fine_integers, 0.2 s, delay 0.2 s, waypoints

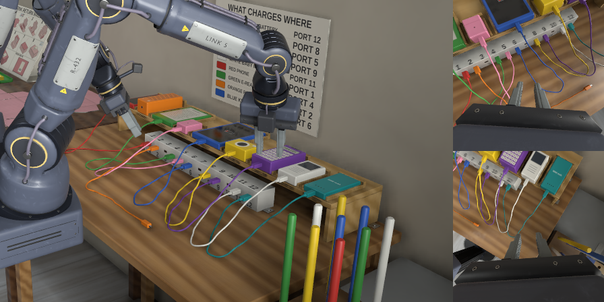R 443 -446 263, 28 20 -94, 57 -82 0, 30. L 442 52 158, 42 -26 -87, -54 -84 -1, 24. Base. Camera -403 -1260 696, 62 70 -35, 76 -65 5
44315,-44564,26332,-28588,-8859,-5086,3050,44213,5194,15758,27912,-8166,7475,2383,0,0,0

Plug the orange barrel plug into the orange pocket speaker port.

44349,-44550,26272,-28585,-8859,-5086,3050,38570,-4458,14758,25199,-13572,5923,2383,-1,0,0
